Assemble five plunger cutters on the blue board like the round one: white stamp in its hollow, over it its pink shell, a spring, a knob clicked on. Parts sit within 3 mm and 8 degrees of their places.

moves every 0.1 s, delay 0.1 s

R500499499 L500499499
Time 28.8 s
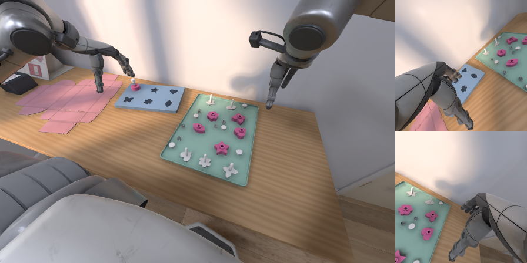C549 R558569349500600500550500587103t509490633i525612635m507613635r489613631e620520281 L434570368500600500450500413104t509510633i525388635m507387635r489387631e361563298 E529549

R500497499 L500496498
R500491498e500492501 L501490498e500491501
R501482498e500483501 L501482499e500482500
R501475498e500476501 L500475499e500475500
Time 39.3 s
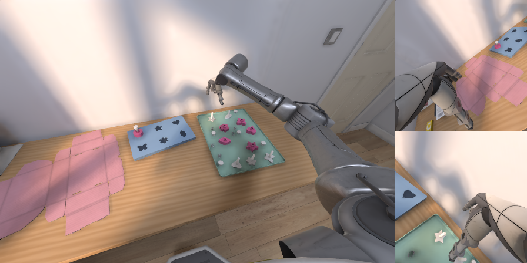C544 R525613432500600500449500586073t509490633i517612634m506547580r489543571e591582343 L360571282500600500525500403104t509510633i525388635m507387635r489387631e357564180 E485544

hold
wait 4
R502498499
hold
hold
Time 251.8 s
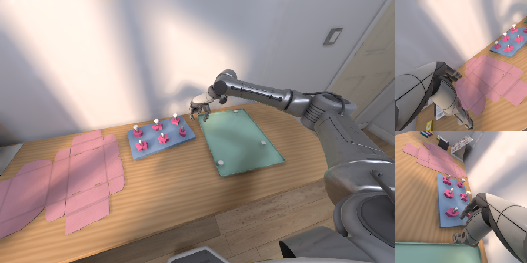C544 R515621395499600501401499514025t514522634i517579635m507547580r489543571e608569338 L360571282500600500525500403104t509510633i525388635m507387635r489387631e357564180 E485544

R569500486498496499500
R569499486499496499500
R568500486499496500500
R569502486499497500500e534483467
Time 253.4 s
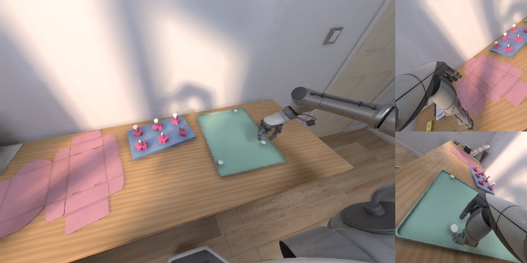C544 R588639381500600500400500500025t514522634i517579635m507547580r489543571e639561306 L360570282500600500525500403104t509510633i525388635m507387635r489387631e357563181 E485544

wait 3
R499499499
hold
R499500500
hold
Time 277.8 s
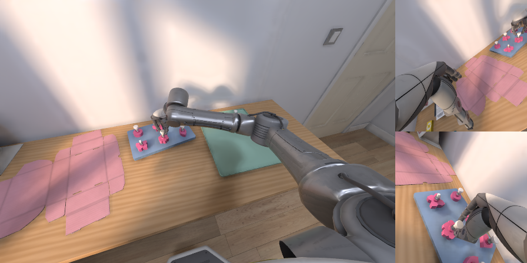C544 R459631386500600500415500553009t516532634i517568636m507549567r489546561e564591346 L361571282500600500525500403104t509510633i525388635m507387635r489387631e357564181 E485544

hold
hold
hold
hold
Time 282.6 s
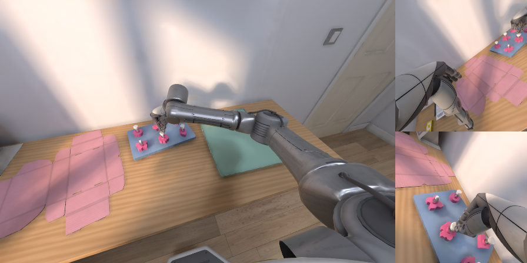C544 R459628386500600500415500553000t517542635i518554635m507547577r489544568e564590347 L361571282500600500525500403104t509510633i525388635m507387635r489387631e357564181 E485544

Rt501508498i501494498m500501497r500501498
Rt501506498i501495498m500500498
Rt501504498i501496499m500500499r500500499
Rt501505498
R502498500500501500500
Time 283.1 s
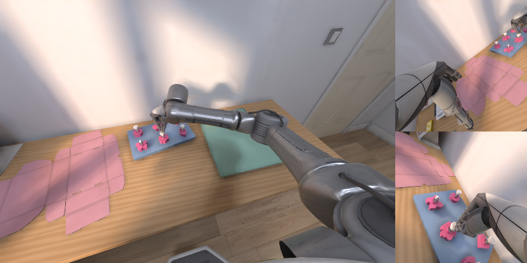C544 R459628386500600500415500553000t517543634i518556636m507548574r489544566e564590347 L361571282500600500525500403104t509510633i525388635m507387635r489387631e357564181 E485544

R509493505500505500500t500498499i500502500m500500502r500500501
R519487510501511500500t498487500i499515501m500499504r500499504
R531487517501516500500t497480499i498524500m500499505r500499505
R540490522500520500500t497482500i498522499m500500504
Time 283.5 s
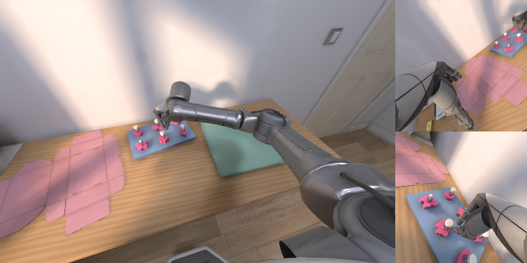C544 R466624390500600501423500564009t515532634i517568637m507547578r489543570e569589347 L361571282500600500525500403104t509510633i525388635m507387635r489387631e357564181 E485544

R548493527500524501500i498512499
R554495531500527500500i499504500e526498496
R557496533500528500500t500499500e524497496
R557497533500528500500e522498495
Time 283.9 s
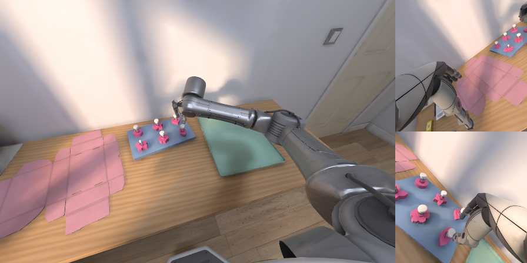C544 R490622405499600500457500590026t514521634i516580636m507547580r489543571e579589345 L360571282500600500525500403104t509510633i525388635m507387635r489387631e357564181 E485544

R557499533500528499500e517498496
R558499533500529499500t500501500
R558499534500529499500
R558499534500529499500
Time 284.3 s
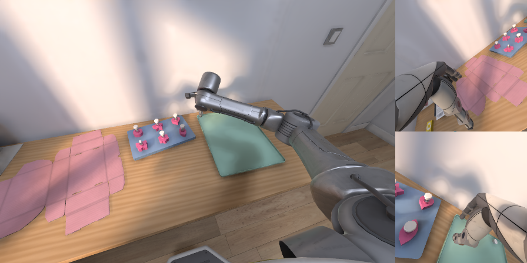C544 R511621417500600500492500600025t514522634i516580636m507547580r489543571e586588343 L360571282500600500525500403104t509510633i525388635m507387635r489387631e357564181 E485544

R558500533501528499500
R558501533501528499500e503494501
R558503534500529499500
R557504534500529499500
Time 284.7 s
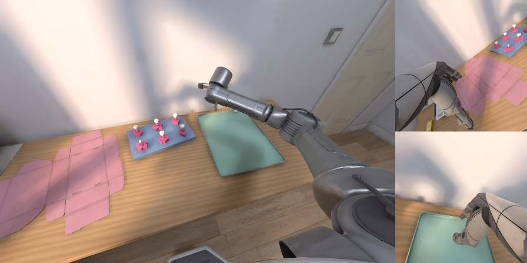C544 R534622431500600499532501595025t514522634i516580636m507547580r489543571e588586343 L360571282500600500525500403104t509510633i525388635m507387635r489387631e357564180 E485544

R556508533501529500500
R555512532501528499500
R550518528501526499500
R541522524501523499500
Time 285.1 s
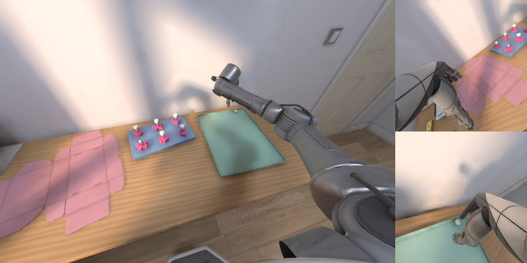C544 R559628445500600499570501572025t514522634i516580636m507547580r489543571e581584346 L360571282500600500525500403104t509510633i525388635m507387635r489387631e357564180 E485544

R530526517501520499500
R518526510501515499500
R508522504501509499500
R503515501
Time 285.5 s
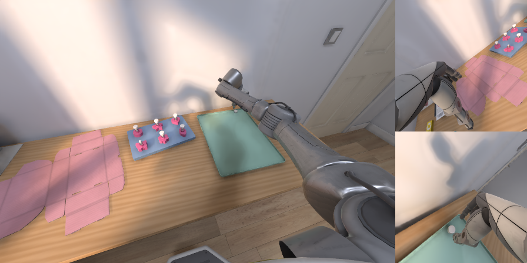C544 R566638450500600499582500557025t514522634i516580636m507547580r489543571e569584348 L360571282500600500525500403104t509510633i525388635m507387635r489387631e357564180 E485544

R501508499
hold
hold
hold
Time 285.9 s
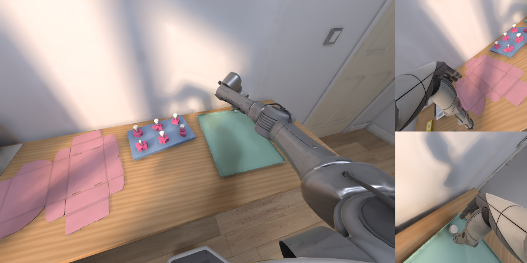C544 R566639450500600500582500558025t514522634i516580636m507547580r489543571e568585348 L360571282500600500525500403104t509510633i525388635m507387635r489387631e357564180 E485544

hold
hold
R500500498
hold
R500500498
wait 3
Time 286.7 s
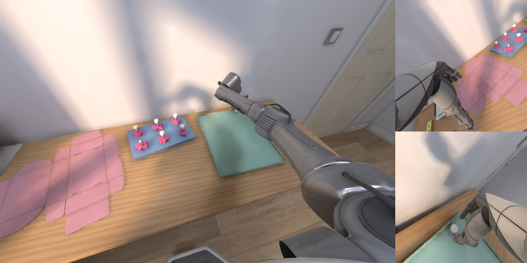C544 R565640450500600500582500558025t514522634i516580636m507547580r489543571e568586348 L360571282500600500525500403104t509510633i525388635m507387635r489387631e357564180 E485544

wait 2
R501506499t500503500i500495499
R501513499t501504500i500493499
R501516498t501504500i500494500
R501513499t500504500i500496500
R501509498t500503500i500496500
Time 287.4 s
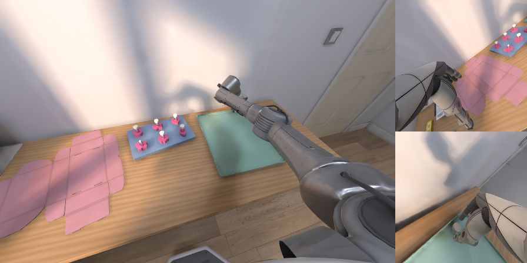C544 R566645450500600500582500558018t515526634i516574636m507547580r489543571e565587347 L360571282500600500525500403104t509510633i525388635m507387635r489387631e357564180 E485544

R501505499t500503500i500495500
Rt500504500e496497501
Rt501504500i501495500
Rt501504500i501495500
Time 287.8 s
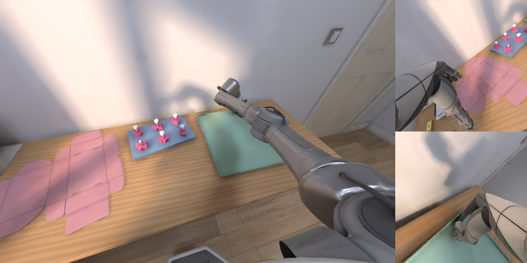C544 R566647450501600500582500558011t515530634i516570636m507547580r489543571e564587348 L360571282500600500525500403104t509510633i525388635m507387635r489387631e357564180 E485544

Rt500499500i500499500
Rt500504499i500495498m500500499
R500500498t501509498i501491497m500500496r500500497
Rt501509498
